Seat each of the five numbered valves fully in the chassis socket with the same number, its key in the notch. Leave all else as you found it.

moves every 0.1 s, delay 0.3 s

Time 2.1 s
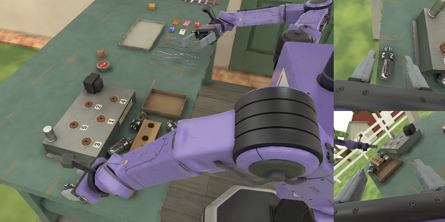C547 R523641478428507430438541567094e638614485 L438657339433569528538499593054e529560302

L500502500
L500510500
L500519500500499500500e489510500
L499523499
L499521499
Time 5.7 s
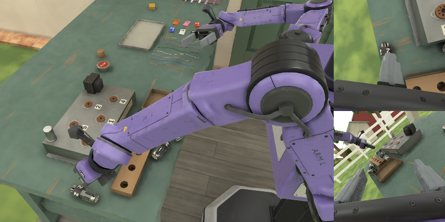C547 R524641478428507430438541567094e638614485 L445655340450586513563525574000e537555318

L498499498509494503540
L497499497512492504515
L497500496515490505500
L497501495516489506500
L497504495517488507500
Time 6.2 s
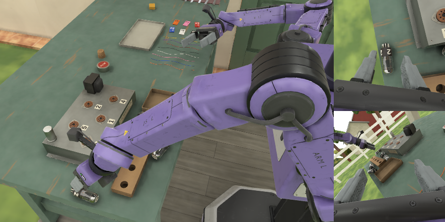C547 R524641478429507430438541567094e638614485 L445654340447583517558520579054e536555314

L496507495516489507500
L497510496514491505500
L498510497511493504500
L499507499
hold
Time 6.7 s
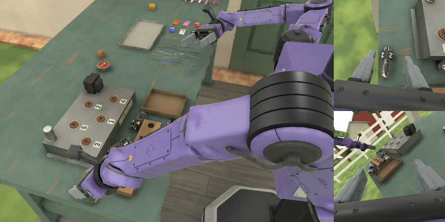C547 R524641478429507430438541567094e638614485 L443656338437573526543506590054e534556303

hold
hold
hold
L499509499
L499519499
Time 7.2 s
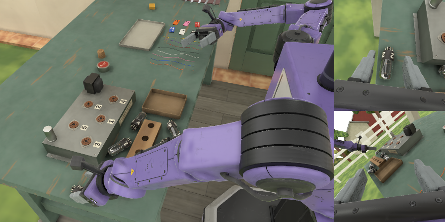C547 R524641478429507430438541567094e638614485 L443658338434569528539500592054e531559295

L499524500
L500522500
L500516500
L501511500
L500506500
hold
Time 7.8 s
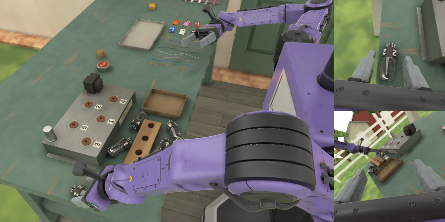C547 R523641478428507430438541567094e638614485 L443665337434569528539500592054e526563294

hold
L500499500500500500460
L500499500500500500460
L500500500500500500460
L500500500500500500490
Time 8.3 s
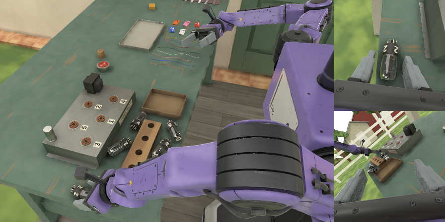C547 R523641478428507430438541567094e638614485 L443668337434569528539500592054e524565293

L500500500500500500490
L500500500500500500490
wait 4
L500497500
L501494500
L502488501497503499500
L505484503493506498500
L508480506488509496500
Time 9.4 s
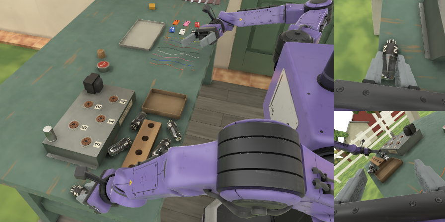C547 R523641478429507430438541567094e638614485 L443667337434569528539500592027e525565294

L511480508485511495500
L512481509483513494500
L513483508482514494500
L512485507482514494500
L512488507481514494500
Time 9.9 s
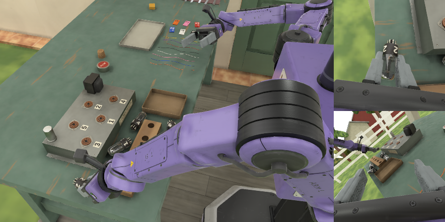C547 R524641478428507430438541567094e638614485 L446660339440576525550511586027e531558302

L512490507482514493500e515496529
L512492508482514493500e513498525
L513495507482514494500e510500522
L512497507482514494500
L512499507482514494500
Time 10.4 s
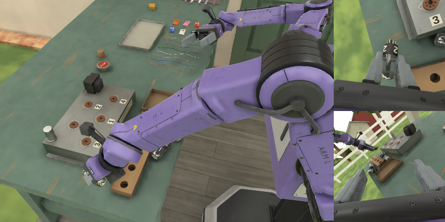C547 R524641478429507430438541567094e638614485 L451654343452587514568527568027e540553318

L512499507482514494500
L512500507482514494500
L512500507482514494500e503504513
L512500507482514494500e499503506
L511500506482514494500e495503500
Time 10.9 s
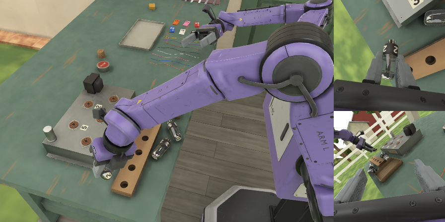C547 R523641478428507430438541567094e638614485 L457653346461592498583536542027e544554328

L511499506482514494500e495503502
L511498507482514494500e495504502
L511498507482514494500e494504501
L511499507482514494500e492505500
L510499506482514494500e492506502
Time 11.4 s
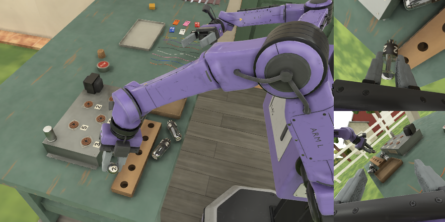C547 R523641477428507430438541567094e638614485 L462653349468592480593535513027e544556331

L510499506482514494500e491506502
L511499507482514494500e489507500
L511499507482514494500e490508502
L510500507482514494500e489510503
L510501507482513494500e487511503
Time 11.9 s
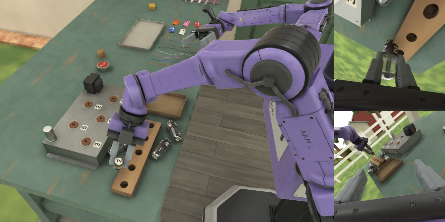C547 R523641478428507430438541567094e638614485 L467652352469587462595526484027e541558332

L510503507482513494500e484512501
L509503507483513495500e484513500
L507503506486512495500e488512503
L506503505489509496500e492510503
L503501503493505498500e495506502
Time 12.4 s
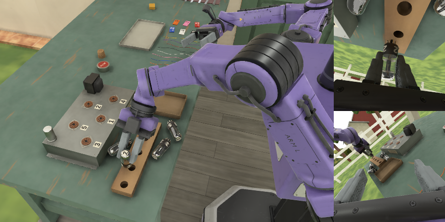C547 R524641478428507430438541567094e638614485 L471653355467577446591510459027e535562333

L502501501
hold
hold
L500504500
L500507501
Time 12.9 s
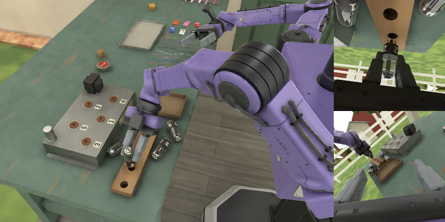C547 R523641478429507430438541567094e638614485 L473654356464571439586500449027e532566334

L500510501
L500511500
L500511499
L500511499
L500508500
hold
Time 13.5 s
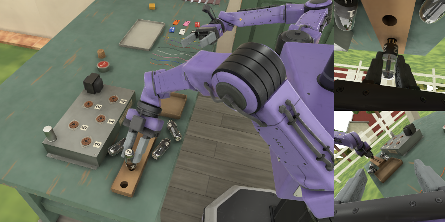C547 R523641478428507430438541567094e638614485 L473657357464571439586500449027e531567335

hold
L501501500501500499535
hold
hold
L500500500
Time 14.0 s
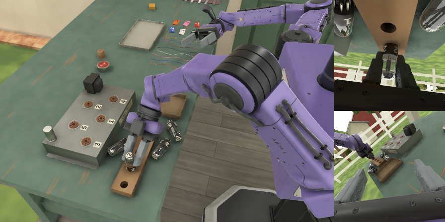C547 R524641478428507430438541567094e638614485 L473659356464571439586500449027e530568336

hold
L500499500502500500500
L500499500505499499500
L500498500511498497500e494493478
L500497500516497494500
L500497499519497493500e494489465
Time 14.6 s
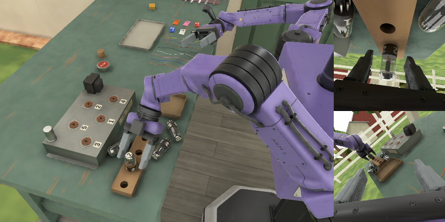C547 R523641478429507430438541567094e638614485 L473660357465573441586501449062e530568334

L500497500520497493500e498488467
L501498500521496493500
L501499501521496493500
L500500501521496492500
L500500501521496493500
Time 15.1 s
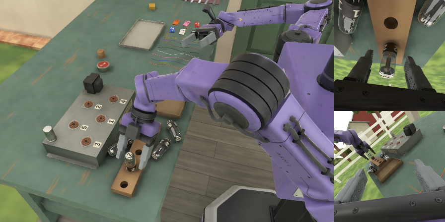C547 R524641478429507430438541567094e638614485 L473658357475589462589505454062e528563321

L500501501522496493500
L501501501522496493500
L501500501521496492500e492513455
L501500501521497492500
L500500501521497492500
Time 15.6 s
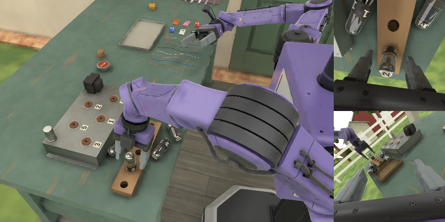C547 R524641478429507430438541567094e638614485 L474659357486598489592509461062e525563306

L499499501521496493500
L500499501521496493500
L501498502521496493500
L501499501522497493500e497528461
L500498501522496492500
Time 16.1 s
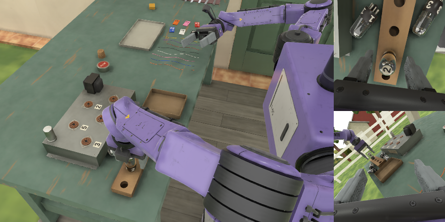C547 R523641478429507430438541567094e638614485 L474658358497598520595509470062e522570288

L499498500522496492500
L499499500521496492500
L499499501521496493500
L500500501521496493500
L499501500521496493500e504537474
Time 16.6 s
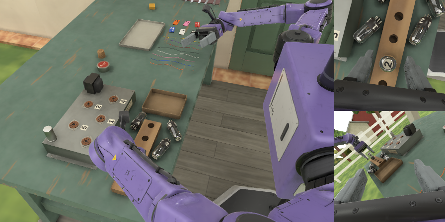C547 R524641477429507430438541567094e638614485 L474658358506586551597507478062e522581271

L499502500521497493500
L499502499518497494500
L499502499514497496500
L500501500508498497500
L500500500
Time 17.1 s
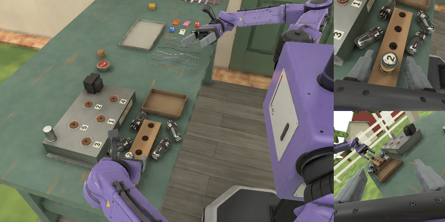C547 R524641478429507430438541567094e638614485 L473658358510565575599502485062e523596260

hold
hold
hold
L500500500500500500460
L500500500500500500460
L500500500500500500460
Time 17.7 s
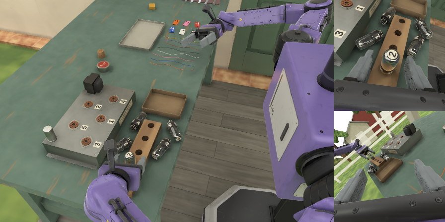C547 R523641478429507430438541567094e638614485 L473658358511557581599500487062e524601257

hold
L500498500
L500495501
L498488503500499500500
L495481508500497500500
